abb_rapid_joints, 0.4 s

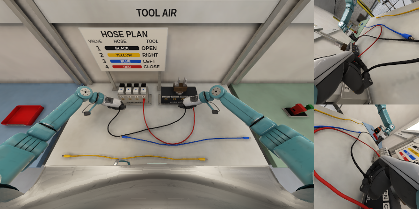R joints 37 38 -46 79 88 -57 -80, 479 -177 59, 21 11 -97, 1 99 12, 2, tips 18 34 106, 18 58 107, 6 45 62. L joints 30 40 -34 78 89 -65 -87, 469 234 60, 21 -11 -97, -2 99 -12, 0, tips 17 -38 105, 19 -55 108, 7 -45 63. Torso joints 410. Base. Head 0 56. Camera 110 0 635, 57 0 -82, 0 -100 0
T_ROB_R: MoveAbsJ [36.7,37.5,-46.3,79.0,88.5,-57.0,-80.0], vmax, fine, tool0;
T_ROB_R: g_MoveTo 2.0;
T_ROB_R: Set_thumb [17.8,34.5,105.7];
T_ROB_R: Set_index [18.4,57.6,107.2];
T_ROB_R: Set_middle [6.5,45.3,62.3];
T_ROB_L: MoveAbsJ [30.1,39.8,-34.0,78.3,89.0,-64.5,-87.2], vmax, fine, tool0;
T_ROB_L: g_MoveTo 0.0;
T_ROB_L: Set_thumb [17.4,-38.5,105.0];
T_ROB_L: Set_index [19.0,-54.7,107.8];
T_ROB_L: Set_middle [6.6,-45.3,63.0];
Set_torso [409.7];
Set_base [0.0,0.0,0.0];
Set_head [0.0,55.5];

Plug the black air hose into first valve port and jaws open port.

T_ROB_R: MoveAbsJ [37.0,37.1,-46.2,77.9,89.3,-57.9,-81.8], vmax, fine, tool0;
T_ROB_R: g_MoveTo 0.5;
T_ROB_R: Set_thumb [18.5,40.7,103.0];
T_ROB_R: Set_index [19.4,50.7,103.2];
T_ROB_R: Set_middle [6.5,44.6,62.9];
T_ROB_L: MoveAbsJ [30.8,39.0,-34.4,77.1,89.1,-65.3,-88.4], vmax, fine, tool0;
T_ROB_L: Set_thumb [18.4,-45.3,102.2];
T_ROB_L: Set_index [20.0,-46.7,102.9];
T_ROB_L: Set_middle [6.6,-44.5,62.6];
Set_base [-0.2,0.0,0.0];
